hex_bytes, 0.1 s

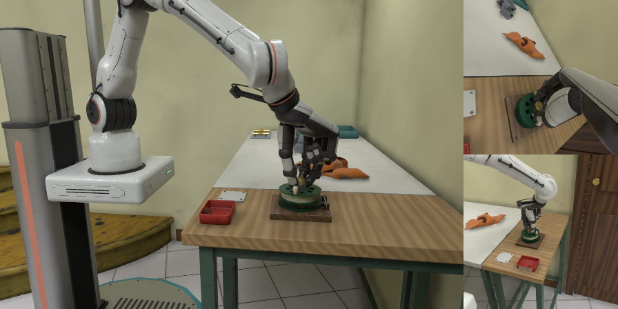R 159 226 736, 0 100 0, 81 0 59, 19, tips 21 44 177, 33 84 178, 9 84 178, -14 57 94, -31 56 85. Base. Camera 310, 0 22 98, 100 2 0

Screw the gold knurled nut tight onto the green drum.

80A8038027FC80B80EDFB8008008008018128028007EC802800800800800800800800800800
